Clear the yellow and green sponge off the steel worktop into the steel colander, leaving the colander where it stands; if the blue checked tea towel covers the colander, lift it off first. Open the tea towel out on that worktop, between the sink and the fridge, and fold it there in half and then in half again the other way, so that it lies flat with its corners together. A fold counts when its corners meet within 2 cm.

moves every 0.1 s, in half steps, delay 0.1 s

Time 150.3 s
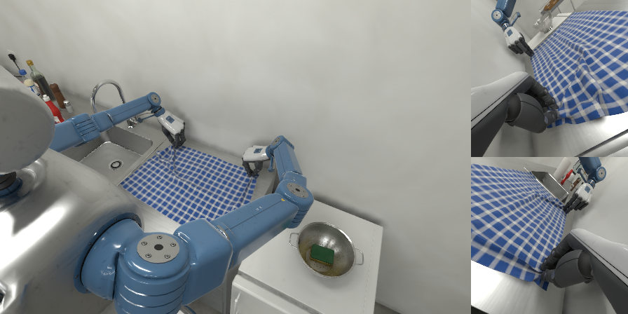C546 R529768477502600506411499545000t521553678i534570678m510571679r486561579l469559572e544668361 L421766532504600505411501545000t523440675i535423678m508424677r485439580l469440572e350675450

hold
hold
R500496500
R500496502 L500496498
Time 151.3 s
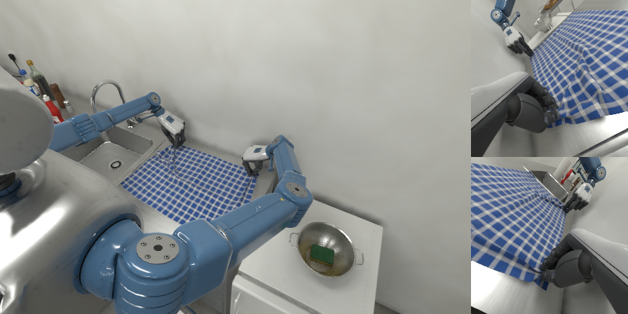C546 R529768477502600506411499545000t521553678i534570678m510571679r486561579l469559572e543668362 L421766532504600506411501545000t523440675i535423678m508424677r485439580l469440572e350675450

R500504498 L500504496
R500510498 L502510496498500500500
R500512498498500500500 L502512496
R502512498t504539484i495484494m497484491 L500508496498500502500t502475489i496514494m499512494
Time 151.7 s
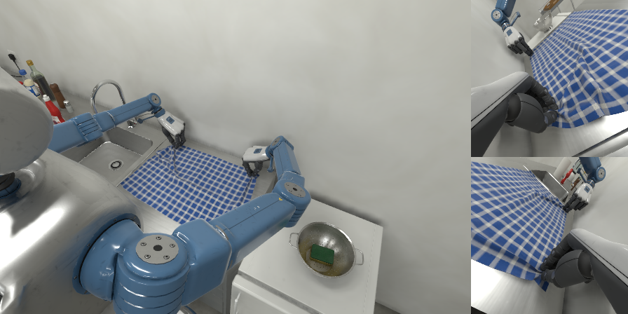C546 R529770478502600506411499545000t521553678i534570678m510571679r486561579l469559572e542669363 L421768532504600504411502545000t523440675i535423678m508424677r485439580l469440572e353675450

R502508494t502522491i499501500m498497495r500499502l501499502 L496508496t500492496i498501498m500499498r500501502l501502503
R506508494t501495497i501519501m499518500r500498505l501498504 L494508496t498520502i500480501m501481501r500502506l501502505
R508508492t499478499i501529501m500528501r500498509l501497511 L492506496t498535502i501472501m501469501r500503512l501503511
R506506494t500473500i500527499m499526500r500498507 L492504498t498539503i499474501m501470502l501502509
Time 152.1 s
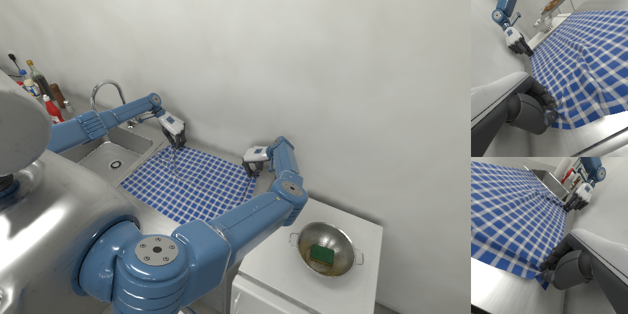C546 R530770477502600505411499545002t522555675i533576679m510580677r486559583l469558575e540669364 L421768533504600503411502545010t522446675i533417676m509414677r486441584l469443576e359673451

R506506494t500480501i499522498m499516499 L492506498t499531501i500478500m500484500
R506506492t500491500i499519498m498505499r500500503 L490506496t500522500i498482499m500496500r500500503
R508504492t500494500i500509498r500500503l501500502 L490506494t500518500i499485499l501500501
R508504492t500493500i501500501r500500503 L488506495i499488500
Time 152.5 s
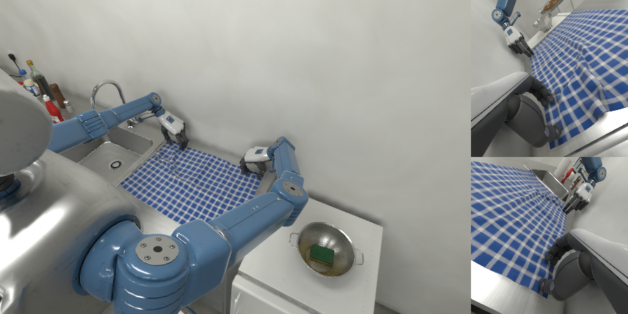C546 R531771477502600505411499545048t521535676i532606676m509602678r486558590l470556584e541669364 L420768534503600504411501545063t521475675i533390677m509392678r486443593l470444584e359672451

R508504492t500493501i501494502r500500503 L488504493t500512501i500489500
R508504490t501501501i500502502m500498500r500499502 L488504493t501493501i501504501m500501500
R508504490t501515498i500498500m500493498r500500498l500500497 L488504493t502478499i501513501m500506499r500500497l500500497
R508504490t503527494i499492498m500488496r500500496 L490504492t502467495i500520499m500511497r500500496l501500496
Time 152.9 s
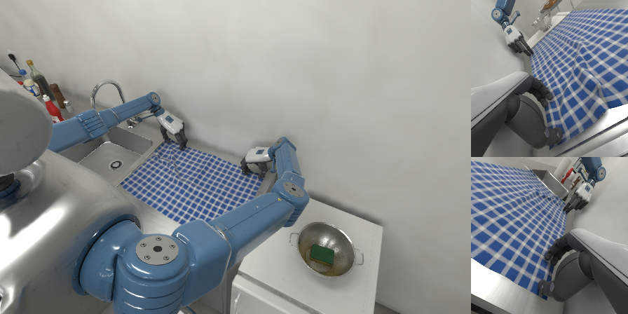C546 R533770476502600505411499545047t521535676i533608678m509599677r486557593l470556585e541669363 L418768535503600504411500545064t521475676i533385678m509394677r486442593l470444584e359671452

R506504492t502524494i499489498r500500496l501500496 L492506492t503467493i499519498m500513496r500500496
R508504494t501511498m500494499r500500496l501501496 L490506492t501482496i499515498m500509498r500500496l501499496
R508502494t498478505i501499501m500510503r500500503l500500502 L488504493t500499501i500509500m500503501r500499496
R508502492m500512504r500500503l500500503 L484502495t499509504i500506500m500499502r500499496l501499497
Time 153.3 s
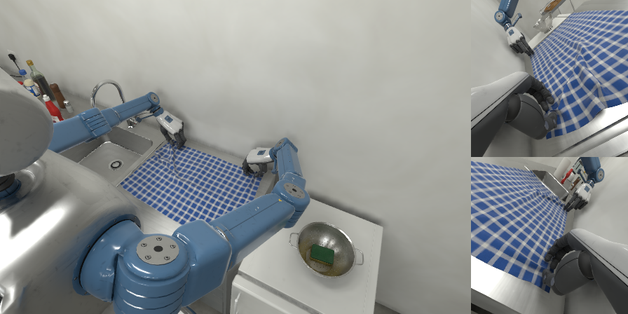C546 R534771476501600505411498545018t523556671i533602677m509590674r486557588l470556580e541669363 L418768535504600503411503545022t524444670i533396677m509407674r486443588l470444579e362670452

R510502490i501498501m500510503l500500502 L484504495t499511504i500505500m500498502r500499496l500499497
Rt500491502r499500503l500500502 L486504495t499509503i500506500r500499496l500499497
R506504492t500493501i500495500 L486504495t499507502i500506500m500499501r500499496l500499497
Rt500494501i500493500 L486504493t499507502i500506500m500499501r499498498l500499499
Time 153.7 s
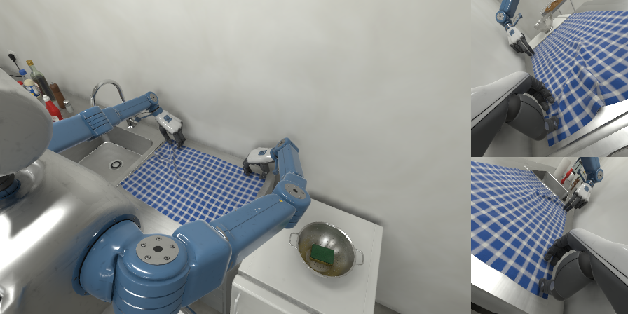C546 R535770475501600505411498545047t521535676i534605679m509601678r486557593l470556584e542669362 L417768536505600503411503545034t522454674i534393678m509405676r486442583l470442575e364669452

Rt501494501 L484506493r499499501l500500501
Rt501495501i499492499 L482506493t499507501r500500504l501501503
R504506494t501495501 L482506493i500508499m500499500r500501505l501502504
R504502494i499491498 L484500493r500501505l501501504e496502498
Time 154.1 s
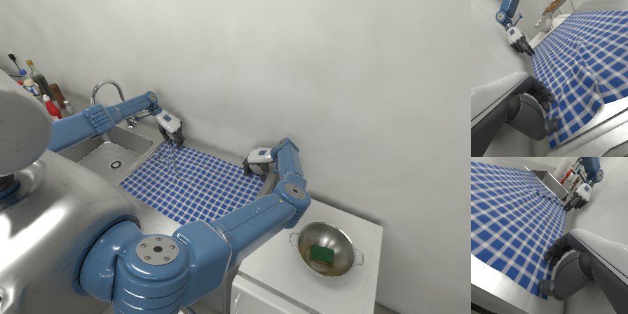C546 R535770475501600506411498545049t521532677i534604679m509601678r485557594l469556585e542669363 L416768536505600503411503545038t522457675i534390679m509404677r486441585l469442577e367667453

R504486494i499491498 L486486493t500505501r500501504l501501503e456516496
R504466492i499491498 L488468491r500501503l501501503
R502444492500500500500t500499500i499492498 L487448487t500506501i499508499m500496501r500501506l500501505
R501438486500502500500t500502499i499493498m500501500e522472493 L487442483502498500500t500507501m500494501r500501504l500500503
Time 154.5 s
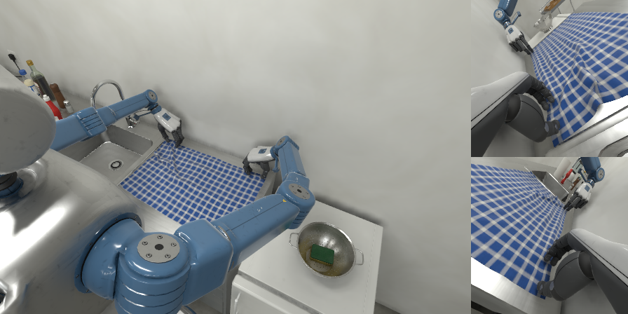C546 R535767475502600505411499545052t522528677i534602679m509601678r485557594l469556585e545668361 L415765536503600503411501545043t521462676i535392679m509403677r486442590l470444581e357670452

R499448480500510500500e527476483 L485452479500488500500i499509499r500500503l500500503
R499462472498518502500e531486469 L483464475500478500500i499510499r500500501
R496472466498526502500t499501500e538488454 L479476469498470500500i499511499
R492478460498532502500e541486446 L474480465498466498500i499511498
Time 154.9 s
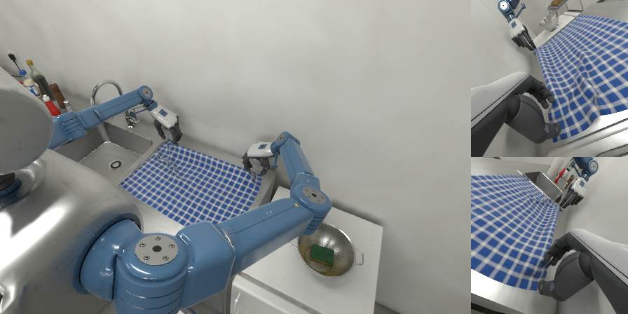C546 R533757472502600504415499553051t522530676i534602678m509602678r485557594l469556585e553663354 L412756532502600504406500535052t521469677i534393679m509398678r486443594l470444585e337673450

R486478455500536504500i500501500e543482442 L476482461498464498500i500503499
R482480453500536504500i500506501e537482444 L476482457498464498500i500497501
R484482453500536504500e534480450 L476482457498464498500i500495501
R484482453498536504500 L476482459498464498500
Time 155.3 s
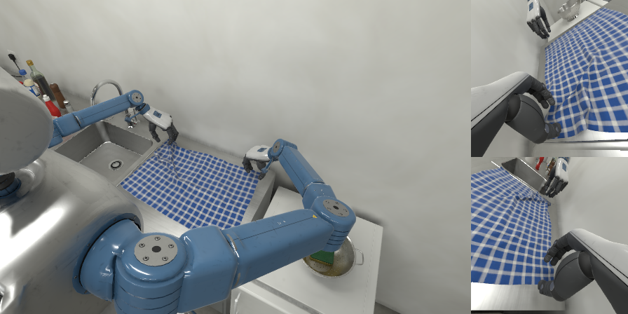C546 R531753463502600503433499574049t521531677i533600677m509602678r485557594l469556585e564657339 L407753524500600503400500509049t521469677i533400678m509398678r486443594l470445585e316676442

R484482453498536504500 L478484459496466498500
R482482455498536504500 L478484459496466498500
R484484457498534504500 L480486461498468498500
R484486461498530504500 L482486465498472498500
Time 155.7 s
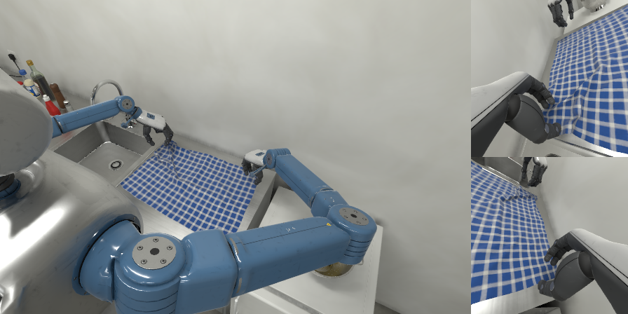C546 R527750453501600502455499589050t521531677i533601678m509602678r485557594l469556585e571651329 L402749516500600501401501483050t521469677i533398678m509398678r486443594l470445585e299675435

R489490471498522502500 L487488473498478500500
R493494480498514500500 L491492482500486500500
R498498490 L498498490500494500500
R498498496
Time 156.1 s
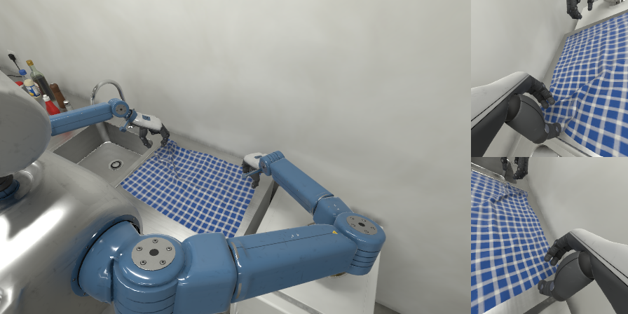C546 R525748448500600501469499595050t521531677i533601678m509602678r485557594l469556585e574650322 L400748511501600501405501469050t521469677i533398678m509398678r486443594l470445585e290672431

hold
hold
hold
hold
R498498494 L498496496
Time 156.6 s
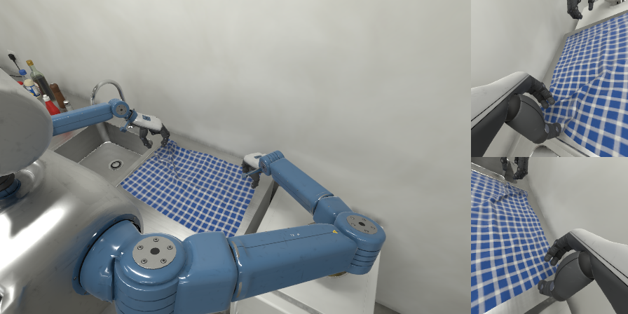C546 R525748448500600501469499595050t521531677i533601678m509602678r485557594l469556585e574650322 L400748511501600500405501469050t521469677i533398678m509398678r486443594l470445585e290672431

hold
hold
hold
R504502510506506502500t500503500i501499500m500497500 L502500508502496496500t500496500i500503500m500503500
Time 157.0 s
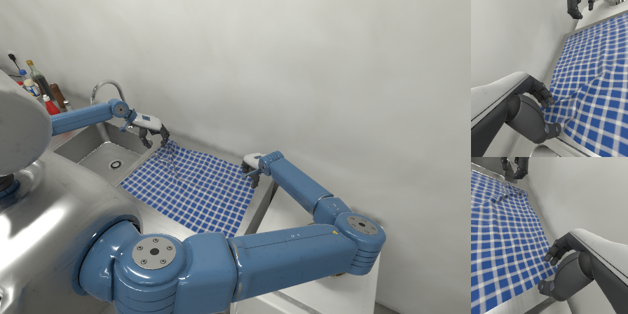C546 R525748448500600501469499595050t521531677i533601678m509602678r485557594l469556585e574650322 L400748511501600500405501469050t521469677i533398678m509398678r486443594l470445585e290672430

R509508522512512501500t500506500i501496500m500495500e492516508 L505504518504490492500t500494500i500505500m500506500
R512512531514514501500m500495500 L507510528507484488500t500494500
R514514539518516501500t500505500i500496500m500495500 L510512536511482483500t500495500i500505500m500506500
R516516541520518503500t500504500i500496500m500495500 L510514538511480483500t500495500i500505500m500506500
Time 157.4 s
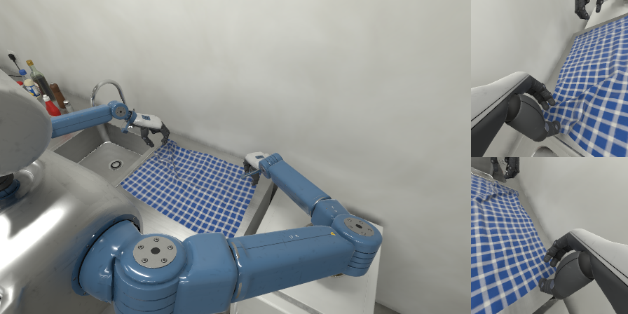C546 R527750455499599510478490597039t521537677i534597678m509597678r485557594l469556585e572655323 L402750517509599505409510460038t522462677i533403678m509404678r486443594l470445585e290675429

R516516543520520501500t500504500i500496500m500495500 L508514540511480481500t500495500i500505500m500506500
R516516543520520501500t500504500i500496500m500495500 L510514540513480481500t500495500i500505500m500506500
R514518541522520501500t500504500i500496500m500495500 L510514540513478481500t500495500i500505500m500506500
R516518541522520501500t500504500i500496500m500495500 L510516538513478483500t500495500i500505500m500506500
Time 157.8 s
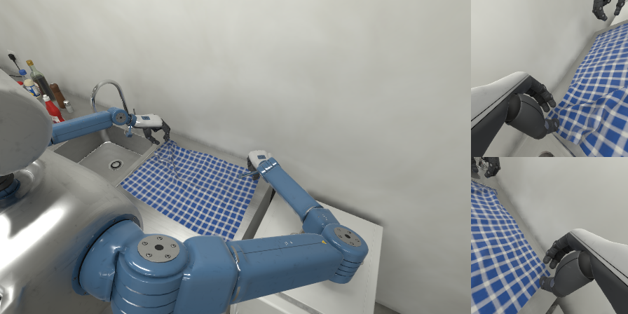C546 R530754465499598521490479597030t521541677i534593678m509591678r485557594l469556585e569664322 L404753526519597513417523450026t522457677i533409678m509411678r486443594l470445585e291679427

R516518541522520501500t500504500i500496500m500494500 L510514540513478483500t500495500i500505500m500506500
R518516543522520499500t500505500i500496500m500494500 L512516535511480483500t500495500i500505500m500506500
R516518541520518499500t500505500i500496500m500494500 L510516532511482483500t499495500i500505500m500506500
R512520531518516499500t500505500i500496500m500494500e446570509 L507518522509486488500t499495500i500506500m500506500
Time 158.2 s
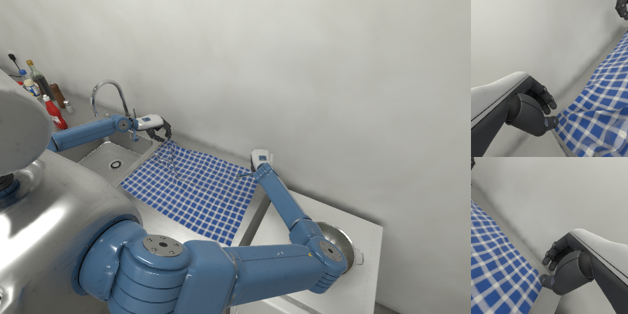C546 R534757475502594535504465594019t522546677i534588678m509584678r485557594l469556585e560680321 L407756535528593524429537440013t522451677i533415678m509418678r486443594l470445585e295686424

R509522522514514499500t500505500i500496500m500494500e452560506 L505520514508490494500t500495500i500506500m500506500
R506526510t500505500i500496500m500494500 L504520506t500494500i500506500m500506500
R504528504t500505500i500496500m500494499 L500524500t500494500i500506500
R502528500t500505500i500496500 L500526496t500497499i500503499m500501499
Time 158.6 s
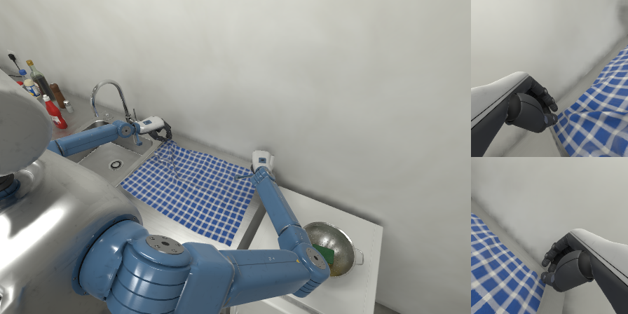C546 R535763480505591541511459590006t522552677i534583678m509576678r485557594l469556585e552691322 L407761539531591529434542438000t521445677i533422678m509426679r486443594l470445585e299691422

R500530498t500505500i500495500m500498500 L502526496500500500500t501491497i499505498m500504497r500500498l501500499
R500530496t500505500i500495500 L502524496t502481493i498510496m499509495r500500496l501500496
R502524496i500495500 L500520498t503470488i497514495m498514493r500500496
R508514494i500495500 L500510506t502477491i498511496m499511495r500500496l501499496
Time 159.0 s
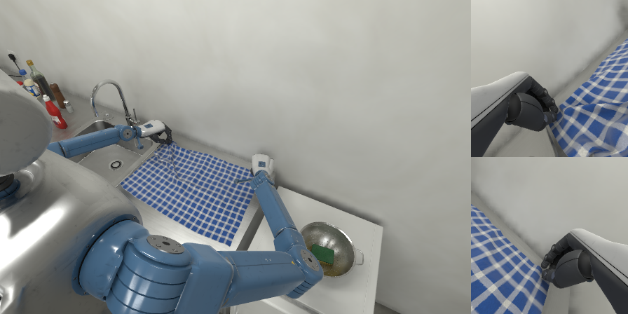C546 R535769480505591541511458590000t522558677i534577678m509574678r485557594l469556585e548695322 L408767539531591528434542438000t522439676i533427677m509428677r486443591l470444582e300692422

R518504491t500507498i499497499m500495498r500500499l501500499 L505504512m499512495r500500496l501499496e523494519
R522502489t501518493i497492496m499489495r500500496l501500496 L507502516t503472487i496515493m500515492r500500496
R522502489t503529487i496487494m499484492 L507502516r500499496l500499497
R522500489t503531486i496486494m499484492r500500496l501501496 L507502516m498515492r500499496l500499497
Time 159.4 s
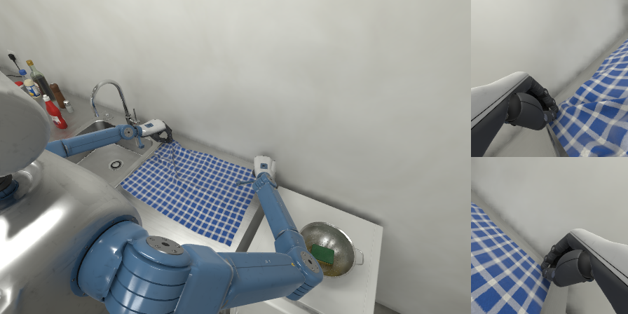C546 R538770479505591542511458590000t522562676i533574677m509572678r486557591l470556583e548695321 L408768542531591529434542438000t523437675i534427678m511429677r486443586l470443578e303691425

R522498489r500500496l501501496 L507504514i495515494r500499496l500499497
R520498489r500501496 L505504514r499499496l500499497
R518498489t502530486i497485494r500501496l500501497 L505502514m498515492l500499497
Rr500501496l500501497 L502502508i496516493r499498498l500499498
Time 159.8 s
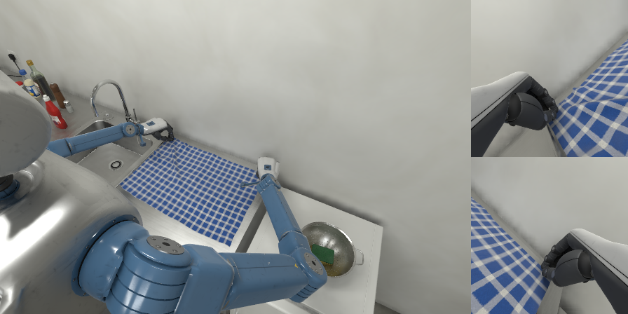C546 R543770477505591542511458590000t524562676i533575677m512572678r486557586l470557578e550694320 L409768546531591528434542438000t523436675i534426678m509430677r486442582l470442574e306691427

R504498496r500501496l500501497
R500498498r500501496l500501497 Lt501471487r500498499l500499499
Rm495484491r500501497l500501497 Lr500498499
Rr500502498
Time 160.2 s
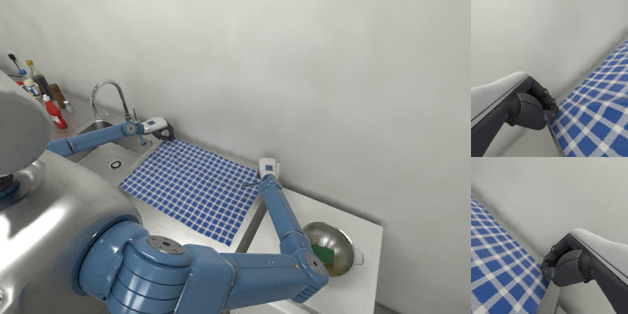C546 R544770476505591542511458590000t524562676i534574678m512572678r486558582l469559574e551693319 L409768547531591529434542438000t524437675i535426678m512430677r486440580l469441572e308691427

hold
Rt502530486r499502499
Rr499502499
R500498500
hold
R500500500
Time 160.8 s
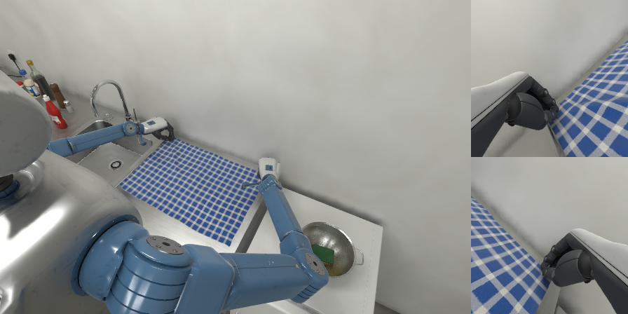C546 R544770476505591542511458590000t523563676i534574677m510571678r486561580l469559573e551693319 L409768547531591529434542438000t524437675i535426678m511430677r486439580l469440572e308691427

hold
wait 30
R500482498 L502488498
R500466498t501522490i497492496m498491494r500499501l501499501 L502472496t500480491i496510496m496509494r500500501l501501502
R498450496t499497498i501511501m500510499r500498506l501498505 L500454494t498504499i499493500m498491500r500504504l502503504
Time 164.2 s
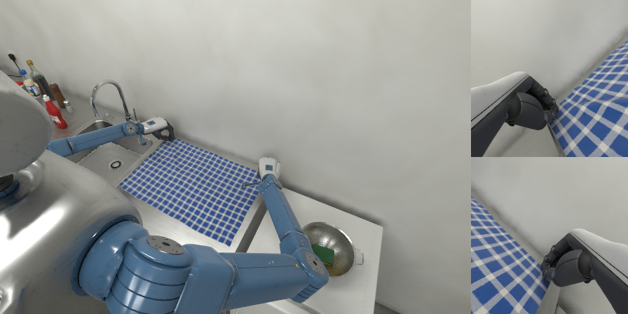C546 R544770477505591541511458590000t523563676i534574677m510571678r485561580l469559573e551693319 L409767547531591528434542438000t524437675i535426678m511430677r486439580l469440572e307691427

R495446488t499480501i501523501m501522501r500497512l501497509 L493448486t498526501i500476501m499473501r500505509l502505508
R487448475496496500500t499470502i503524501m501526501r500498507l501498506e534458496 L488450469498504504500t499527502m501469501r500502508l501502506
R476458459490492500500t499471502i499518500m499521501l500500502e544442496 L482460449492510510500t499527502i499483500m500477501r500500505l500501505
R467468441486488501500m499512500r500500503l500500502e548434490 L477470431491514514500i499491499r500500503
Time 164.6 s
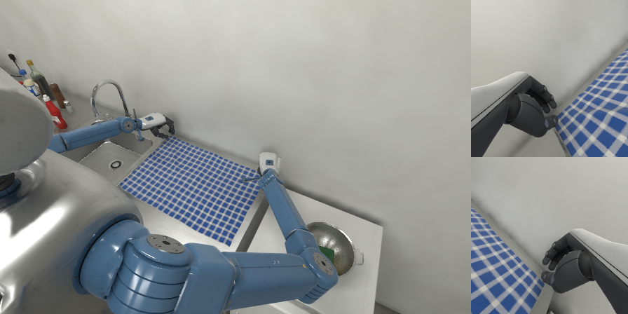C546 R543760475505591541510459591024t522547676i535594678m510590678r486558589l469556580e557687316 L408758544530591528433541438028t522456676i534407679m510407678r486443588l470445579e301687427

R458478426482484499500m499505500r500500503 L472476419489516515500r500500503l500500502
R452482418478482499500t500498500i500501500r500500503 L470480411487518517500r500500503l500500503e450454498
R450480416476482501500r500500502l501500502 L468478411487518517500r500500503
R452480416476482501500r500499502 L466478414487516517500l501500502
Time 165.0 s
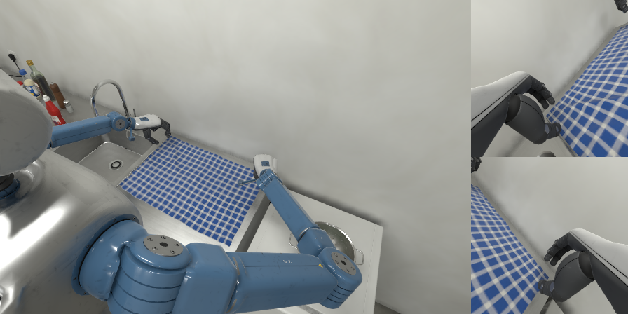C546 R534754460503595531500469595050t522531676i533602678m509602678r486558592l469556582e566675311 L402753528522596519423529444049t522469677i533399678m509398678r486443591l469444582e288678425

R452482416478482501500 L466482412487518517500
R450482416476482501500l501499501 L468480411485518517500r500500501
R452480416476482501500e522444497 L470480413485516517500
R456482424478484501500e518452499 L472482421487516517500
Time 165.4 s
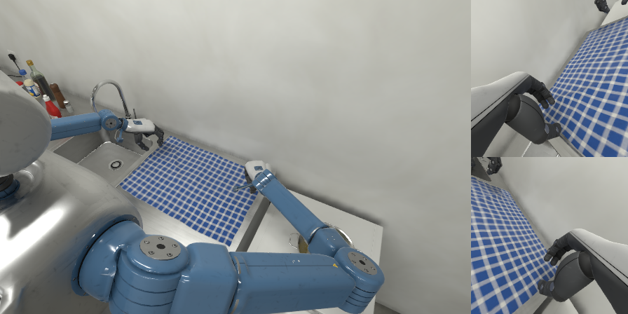C546 R524750442501599516489484598050t521531676i534602678m509602678r486557594l470556584e573663306 L394750509512599510414515452050t522469677i533398678m509398678r486443593l470445584e278668423

R461486434482486501500e512464503 L475484431489514515500
R470490449484490501500 L482488449490510510500
R480490467488492501500 L488490465492508506500
R491496482 L495496480
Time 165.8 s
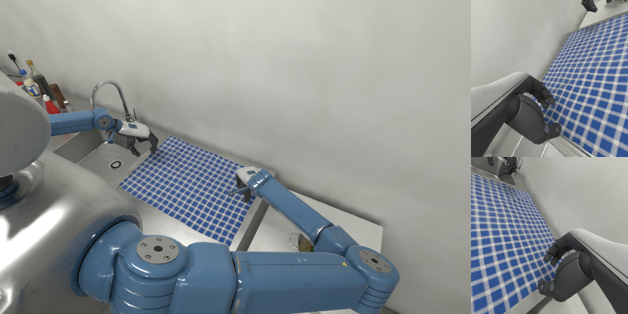C546 R515747427500600503479497598050t521531676i534602678m509602678r486557594l470555584e576655303 L388747494502600502409502459050t522469677i533398678m509398678r486443594l470445584e271660421

R498498494
hold
hold
R502504498500506502500t500501500i500499500m500499500 L502500500500494500500t500499500m500501500
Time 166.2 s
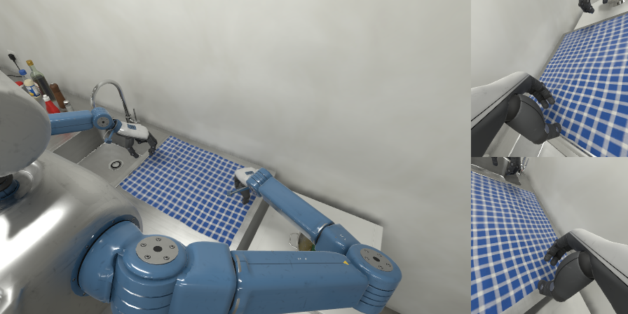C546 R515747425500600501477499597050t521531676i534602678m509602678r486557594l470555584e576654304 L388747493501600500408501461050t522469677i533398678m509398678r486443594l470445584e271660421

R504510502500514502500t500502500i500498500 L502506504500486500500i500501500
R504516504500520500500t500506499i500496499m500497499r500501497l500501498 L502514508500478500500
R506520508500526500500t500501500i500499500m500499500r500501500l500501500 L505518512500474500500
R508526510500532500500i500501500m500501500l500500501 L505522514502470500500
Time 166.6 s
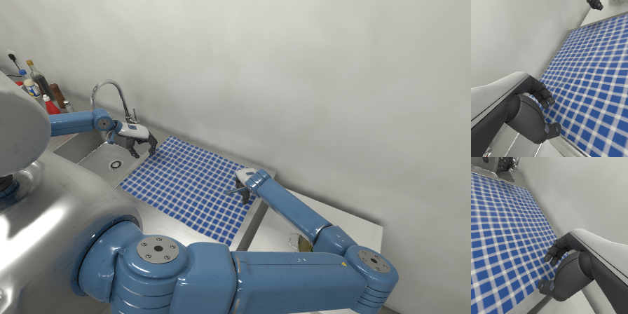C546 R515749426499600501486499599046t522533676i534600678m509601678r486557593l470555584e575657304 L388748494501600500412501452048t522468677i533399678m509399678r486443594l470445584e272662421

R508528510502534498500t500497501r500500501 L505524516502466502500
R508528508502534498500m500501500 L505524516502466502500
R508528508500534500500 L507522516502466500500
R510528510500534500500 L505522516502466500500
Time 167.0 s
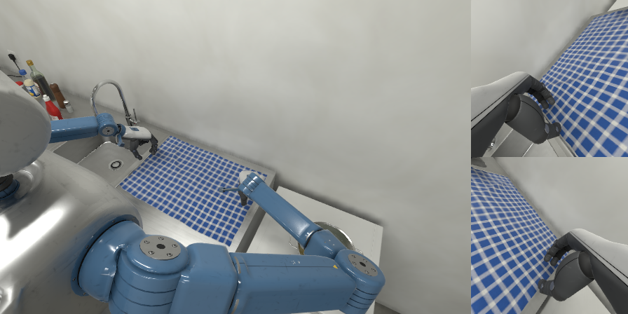C546 R517755429499600501510499599048t521532677i534601678m509602678r486557594l470555585e572666305 L389754498501600500426501433048t522468677i533399678m509399678r486443594l470445584e275668420

R506528510500532498500e477536525 L505524514502466502500
R508526510500532498500e477534527 L505524514502468502500
R506524508500528498500e479532525 L505520512502472502500
R506518504502522498500e483526519 L504516508502478502500
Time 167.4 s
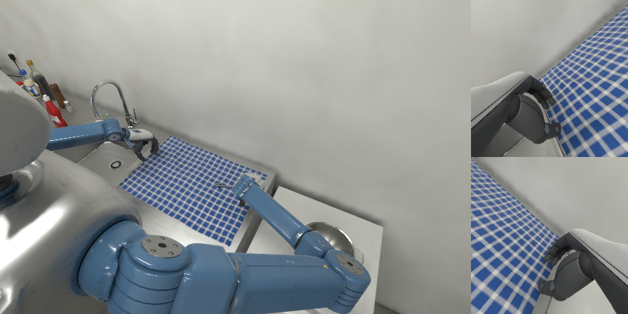C546 R519761431499600501534500594048t521531677i534601678m509601678r486557594l470555585e568673309 L390759502501600500445501417048t522468677i533399678m509399678r486443594l470445584e279676418

R502510504502514498500 L502506506502486502500
R502506500500508498500 L502502500
L500500498502498502500
hold
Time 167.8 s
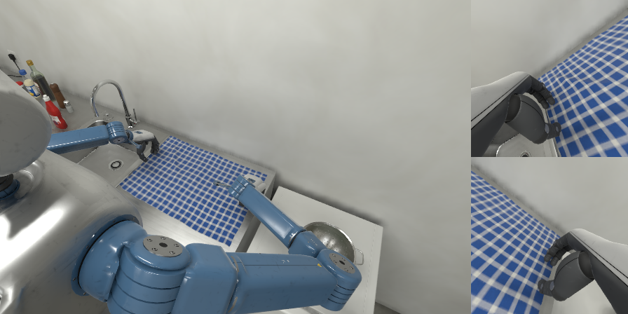C546 R520764432500600501545499589048t521531677i534601678m509601678r486557594l470555585e565677311 L390762504501600500455501411048t522468677i533399678m509399678r486443594l470445584e282681417

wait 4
L502498498
hold
hold
hold
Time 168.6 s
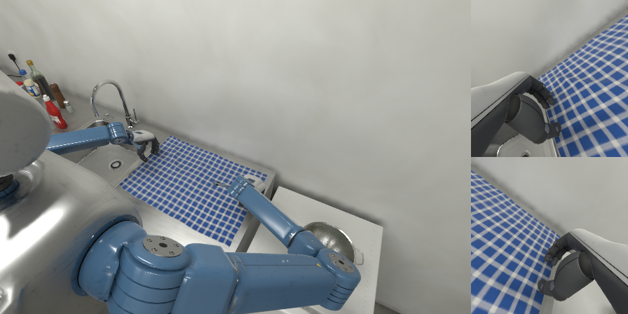C546 R520764432500600501546499589048t521531677i534601678m509601678r486557594l470555585e565677311 L390762504500600501455501411048t522468677i533399678m509399678r486443594l470445584e283682417

R500508496 L502508500
R500518496 L502518500
R500526496 L502524498
R500524498 L500522498
R500524496 L500520498
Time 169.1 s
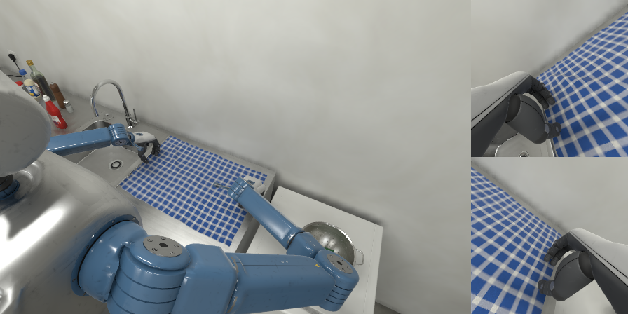C546 R520767432500600501545499589048t521531677i534601678m509601678r486557594l470555585e564679311 L391765504500600501455501411048t522468677i533399678m509399678r486443594l470445584e284684417

R500520496 L498518498
L498512496
R502512498
L500512498
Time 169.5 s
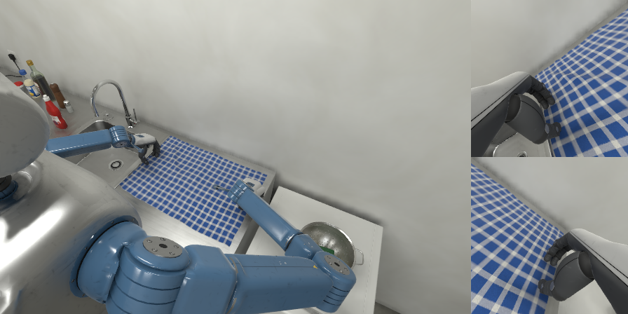C546 R520770432500600501545499589047t521533676i534601678m509601678r486557594l470555585e563680311 L391768504500600501455501411047t522468676i533399678m509399678r486443594l470445584e285685416

R502510498
Lt499500500
Rt500501500i500499500m500499500 L500512496t499499500m500501500
Rt500504500i500495500m500496500 Lt499496500i500504500m500504500
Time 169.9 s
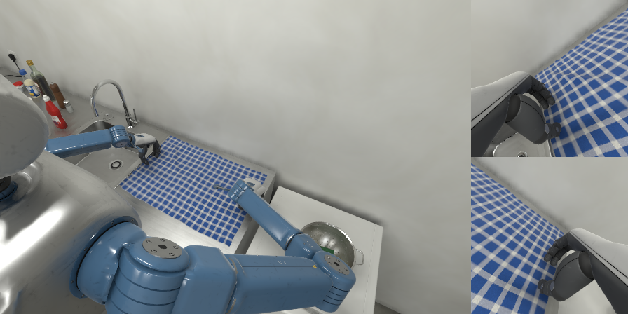C546 R520770432500600500545500589048t521532676i534601678m509601678r486557594l470555585e563680311 L391768504500600500455500411048t522469676i533400678m509400677r486443594l470445584e285685416

hold
Rt500504500i500495500m500496500 Lm500504500
Rt500499500i500495500m500496500 Lt500501500i500504500m500504500
R502510498m500496500 Lt500501500
